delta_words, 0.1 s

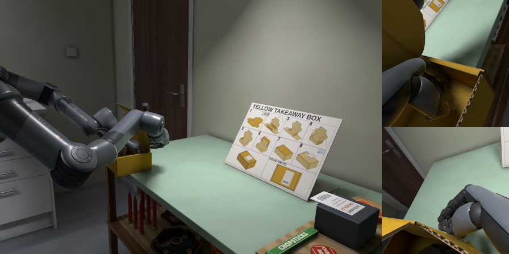R -163 344 1187, -59 54 60, 79 23 57, 0, tips 16 41 124, 24 52 125, 6 52 124, -13 52 121. L -241 441 1144, -1 100 -1, -100 -1 -2, 27, tips 17 -26 124, 26 -69 125, 6 -70 125, -15 -69 121. Base. Camera 1261, 0 23 97, 100 -2 0

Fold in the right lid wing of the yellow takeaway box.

R right 3 down 2 away 1 tipaway 0t501504499i500498499m500498499r500500500 L left 2 down 18 near 1 tipleft 2 open 7t500500500i501490501m500497502r500500500 B500500500
